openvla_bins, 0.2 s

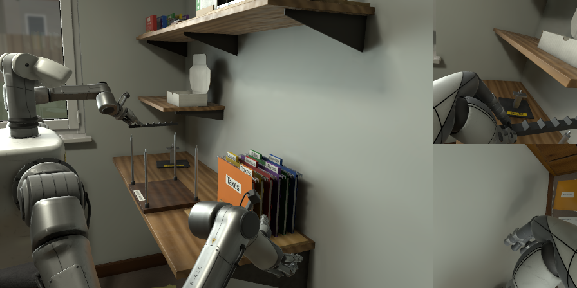R 153 227 860, 45 -1 89, 54 80 -26, 104, tips 9 -10 133, 25 112 135, 7 113 135, -11 113 131. L -368 -96 1741, 67 58 46, 39 26 -88, 0, tips 17 -40 134, 17 -63 135, 7 -48 68, -11 -46 61. Base. Camera 619, 2 -98 -22

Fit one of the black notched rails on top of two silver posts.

128 128 128 128 128 128 255 128 128 128 128 128 128 128 128 128 128 128 128 125 134 135 128 128 128 0 128 128 128 128 128 128 128 128 128 128 128 128 128 128 128
